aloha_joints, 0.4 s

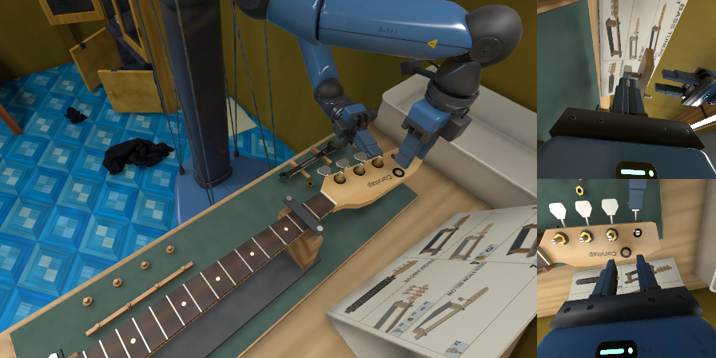R joints -24 37 59 0 -96 31, 597 19 202, 0 0 -100, 12 99 0, 35. L joints -18 -6 61 -3 32 -87, 516 64 106, 94 -34 -5, 5 -1 100, 4. Torso joints 830. Base. Camera 697 -456 605, -44 44 -78, 66 75 6
[-0.320, -0.105, 1.072, -0.053, 0.553, -1.523, 0.04, -0.427, 0.650, 1.032, 0.000, -1.684, 0.549, 0.38, 0.830, 0.000, 0.000, 0.000]

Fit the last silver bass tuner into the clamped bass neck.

[-0.322, -0.089, 1.039, -0.044, 0.620, -1.531, 0.00, -0.427, 0.650, 1.032, 0.000, -1.684, 0.549, 0.38, 0.830, 0.000, 0.000, 0.000]
